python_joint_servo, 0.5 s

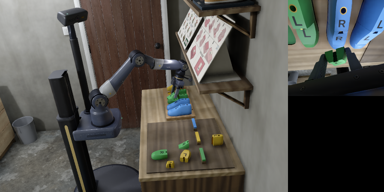R joints -19 58 47 0 96 0, 566 168 125, -33 -12 -94, 32 -95 1, 44. Torso joints 498. Base. Camera 438 -1531 1005, -5 89 -45, 99 0 -10
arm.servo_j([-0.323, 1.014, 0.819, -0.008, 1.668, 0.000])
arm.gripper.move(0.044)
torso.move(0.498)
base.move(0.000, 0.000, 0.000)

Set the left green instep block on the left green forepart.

arm.servo_j([-0.364, 1.189, 0.484, 0.124, 1.806, 0.367])
arm.gripper.move(0.035)
